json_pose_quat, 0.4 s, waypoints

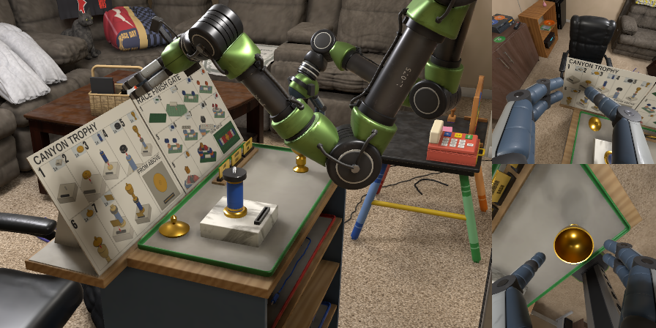R 488 -291 946, 0 1 -100, -63 -77 -1, 87, tips 0 -53 145, 12 52 147, -12 52 147. L 648 319 1229, 81 14 -57, 17 -98 0, 32, tips 0 25 146, 12 -24 147, -12 -24 147. Base. Camera -16 1388 1614, 34 -84 -41, -93 -37 -1
{"right": {"position": [0.488, -0.291, 0.946], "rotation": [0.004, -0.942, 0.336, 0.001], "gripper": 0.087, "thumb": [0.000, -0.053, 0.145], "index": [0.012, 0.052, 0.147], "middle": [-0.012, 0.052, 0.147]}, "left": {"position": [0.648, 0.319, 1.229], "rotation": [0.040, -0.884, -0.078, -0.459], "gripper": 0.032, "thumb": [0.000, 0.025, 0.146], "index": [0.012, -0.024, 0.147], "middle": [-0.012, -0.024, 0.147]}, "base": [0.000, 0.000, 0.000]}

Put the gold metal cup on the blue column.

{"right": {"position": [0.489, -0.290, 0.906], "rotation": [0.002, -0.942, 0.337, 0.001], "gripper": 0.088, "index": [0.012, 0.053, 0.147], "middle": [-0.012, 0.053, 0.147]}, "left": {"position": [0.648, 0.320, 1.229], "index": [0.012, -0.025, 0.146], "middle": [-0.012, -0.024, 0.146]}}
